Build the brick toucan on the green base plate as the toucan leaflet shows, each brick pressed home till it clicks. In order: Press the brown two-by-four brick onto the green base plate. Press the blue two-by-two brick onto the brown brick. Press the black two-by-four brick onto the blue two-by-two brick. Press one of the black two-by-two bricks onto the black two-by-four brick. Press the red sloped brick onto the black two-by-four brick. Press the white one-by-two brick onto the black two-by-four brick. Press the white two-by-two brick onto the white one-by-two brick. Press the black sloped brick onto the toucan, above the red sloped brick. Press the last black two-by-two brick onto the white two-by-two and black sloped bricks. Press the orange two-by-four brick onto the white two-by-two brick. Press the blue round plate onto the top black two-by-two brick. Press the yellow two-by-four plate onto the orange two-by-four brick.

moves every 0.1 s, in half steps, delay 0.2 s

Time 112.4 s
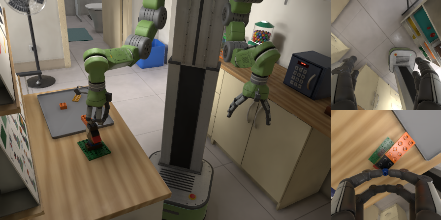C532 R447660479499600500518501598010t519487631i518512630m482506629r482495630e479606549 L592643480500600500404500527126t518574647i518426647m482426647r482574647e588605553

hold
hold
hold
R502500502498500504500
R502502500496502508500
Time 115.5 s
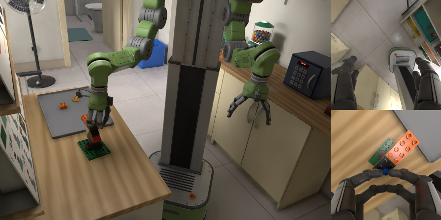C532 R446663479495600498518503598010t519487630i518513631m482506629r482495630e480607551 L592643480500600500404500527126t518574647i518426647m482426647r482574647e588605553

R500506500503500482500
R500508502503500486500
R502510502
R502512504
hold
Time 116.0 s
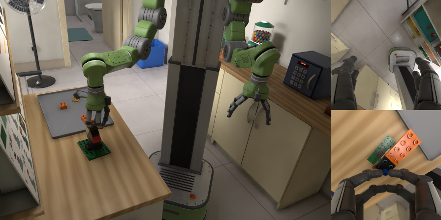C532 R446663479502600500519500598010t519487630i518513630m482506629r482495630e478606548 L592643480500600500404500527126t518574647i518426647m482426647r482574647e588605553

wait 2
R502508504t500502499i500496499m500496498r500504498
R500504502t500500501i500499500m500499500r500501500
R500502502t500499500i500501500m500501500r500499500
R500500502t500498500i500502500m500502500r500498500
Rt500497500i500503500m500502499r500498499
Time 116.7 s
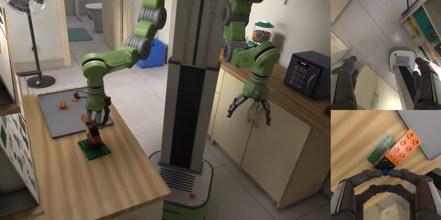C532 R446664479502600500519500598010t519487629i518513629m482507630r482494630e478606548 L592643480500600500404500527126t518574647i518426647m482426647r482574647e588605553

R500498502t500496501i500504501m500503500r500497500
R498490504t500491501i500509501m500512500r500487500
R494482508500504500500t500486501i500514501m500518501r500482501
R481472525500512500500t500484502i500516503m500519501r500480501
R462468548500522500500t500492500i500510500
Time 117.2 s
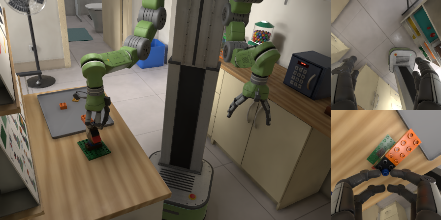C532 R446663479503600500519499598024t519480630i518519630m482514630r482486630e478606549 L592643480500600500404500527126t518574647i518426647m482426647r482574647e588605553

R440476579500536500500i500504500m500507500
R423492604500548500500
R416508620500554500500t500501500
R416518626502554502500m500501500
R421526632502556502500
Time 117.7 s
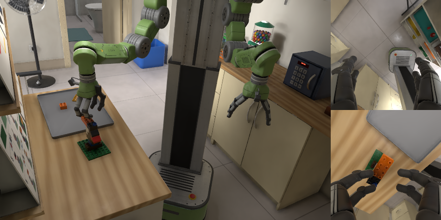C532 R433658497503600498546500589046t519469630i518531631m482530631r482470631e477607560 L592643480500600500404500527126t518574647i518426647m482426647r482574647e588605553

R427534634502556502500
R433538636502556502500
R435538640504556502500
R439538643504556502500
R443540647504556502500
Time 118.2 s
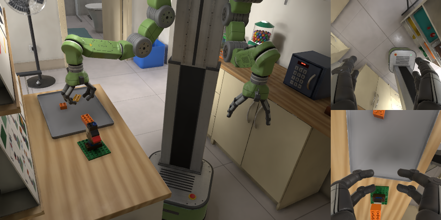C532 R413666531501600497583500556046t519469630i518531631m482531631r482470631e479611571 L592643480500600500404500527126t518574647i518426647m482426647r482574647e588605553

R450548649504556502500
R455554646504554502500
R464558628502546502500
R473558602502536502500
R485550563504522502500
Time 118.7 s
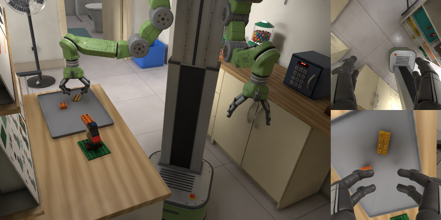C532 R400677567501600499599500511046t519469630i518531631m482531631r482470631e476614577 L592643480500600500404500527126t518574647i518426647m482426647r482574647e588605553

R493536528504510502500
R498522508
R500510502
R502504502500500502500
hold
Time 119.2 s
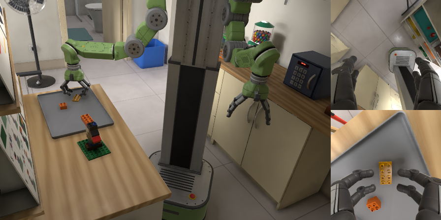C532 R397687579500600500600500498046t519469630i518531631m482531631r482470631e474615578 L592643480500600500404500527126t518574647i518426647m482426647r482574647e588605553

hold
hold
R502506500
R502514500
R502522500
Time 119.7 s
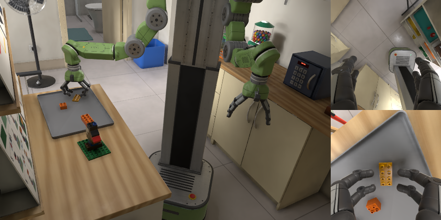C532 R397688579500600500600500498046t519469630i518531631m482531631r482470631e474615578 L592643480500600500404500527126t518574647i518426647m482426647r482574647e588605553

R500524500
R500522500
R502516500500500500500
hold
R502504502r500499500
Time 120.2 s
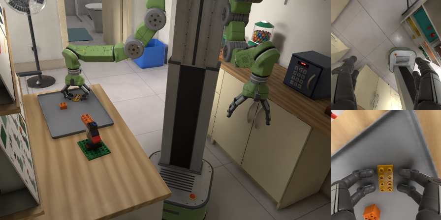C532 R397694579500600500600500498046t519469630i518531630m482531630r482470630e473615578 L592643480500600500404500527126t518574647i518426647m482426647r482574647e588605553

R502504502
hold
Rt500504500i500498500m500498500r500502500
Rt500506500i500495500m500495500r500505500
hold
Ri500496501m500496501r500504501
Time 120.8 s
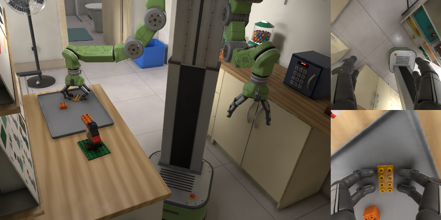C532 R397694579500600500600500498041t519473630i518530630m482529630r482471630e473616578 L592643480500600500404500527126t518574647i518426647m482426647r482574647e588605553

Rt500502501i500496501m500496501r500504501
Ri500496501m500496501r500504501
Rt500502500i500495500m500495500r500505500
Rt500502500i500495500m500495500r500505500
Rt500503500i500495500m500495500r500502500
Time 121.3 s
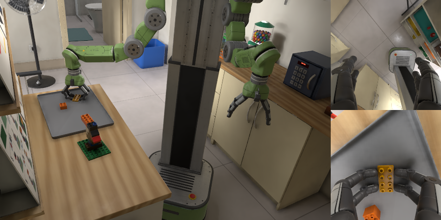C532 R397694579500600500600500498031t519476631i518523630m482523630r482477631e473616578 L592643480500600500404500527126t518574647i518426647m482426647r482574647e588605553

Rt500499500i500499500m500499500r500501500
Rt500502499i500495498m500495498r500506498
Rt500505497i500491495m500490495r500511495
Rt500507496i500488494m500488494r500514494
Ri500489495r500513494
Rr500512495
Rt500506498
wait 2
R504496500
R506484494
R508452470500494500500
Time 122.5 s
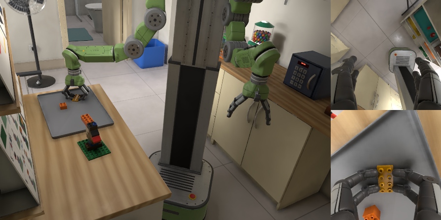C532 R397694579500600500600500498026t519478630i518520629m482521629r482479630e473616578 L592643480500600500404500527126t518574647i518426647m482426647r482574647e588605553

R513420439500488500500
R523394405500482500500
R534382378500478498500
R543382364500474498500
R547394359500474498500
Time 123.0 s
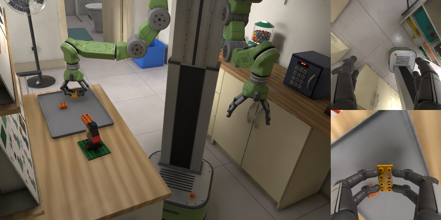C532 R401677564499600500600501507026t519478630i518520629m482520629r482479630e478613575 L592643480500600500404500527126t518574647i518426647m482426647r482574647e588605553

R551424361498474498500e494472470
R553454363498474498500
R557478367498472498500
R561492369498472498500
R565496370498474498500
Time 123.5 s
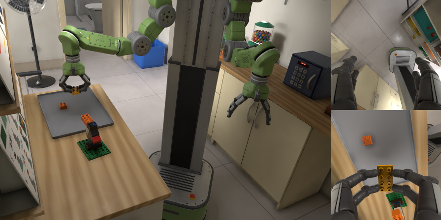C532 R413657529499600501596501529026t519478630i518520629m482520629r482479630e477608568 L592643480500600500404500527126t518574647i518426647m482426647r482574647e588604553

R570498374498474498500i500490496m500490496r500513494
R570496382498474498500
R565498397498478498500
R550500423498484498500
R534504454498490500500
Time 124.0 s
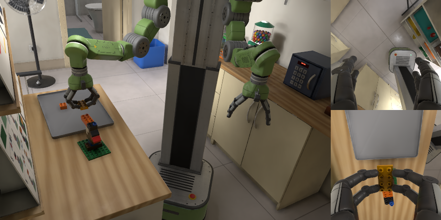C532 R429656497499600501586500550026t519478630i518520630m482520630r482479630e476606555 L592643480500600500404500527126t518574647i518426647m482426647r482574647e588604553

R515508479498494500500
R506516496
R500518500
R500516502
R500510502498500500500
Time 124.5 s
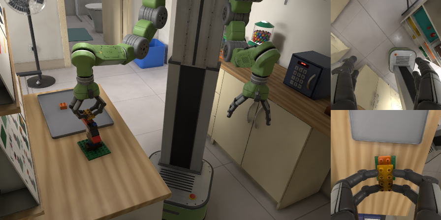C532 R435659488500600501583500556026t519478630i518520630m482520630r482479630e476607552 L592643480500600500404500527126t518574647i518426647m482426647r482574647e588604553

R502506502
hold
hold
R500498502
hold
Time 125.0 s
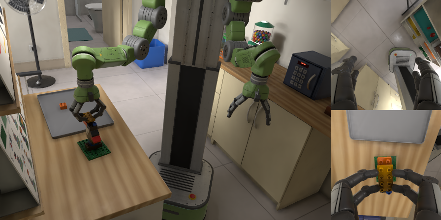C532 R435661488500600500583500556026t519478630i518520630m482520630r482479630e476607553 L592643480500600500404500527126t518574647i518426647m482426647r482574647e588604553

Rt500507496i500487494m500487494r500516492
R502500500t500513493i500480489m500479489r500523486
R504500498t500514492i500478487m500478487r500525484
R504502498500500502500m500477487
R502502498
R502502500t499514492i500477487
R502504500
